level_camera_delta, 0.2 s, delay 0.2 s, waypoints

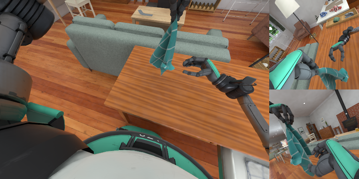R 240 340 309, -94 27 22, 11 -37 92, 29, tips 15 25 124, 21 68 125, 4 69 125, -12 69 122, -27 71 109. L 139 154 376, 8 100 -2, -96 7 -26, 0, tips 14 -40 125, 21 -51 126, 4 -51 126, -13 -47 121, -27 -49 110. Base. Head 15 54. Camera 1276, -3 87 48, 100 3 0

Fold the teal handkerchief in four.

R501503503470509515501t500499500i500501500m500501501r500500500l500499500 L500500500t503477491i498512496m500505498r500500500l500500500 B500500500 E496500
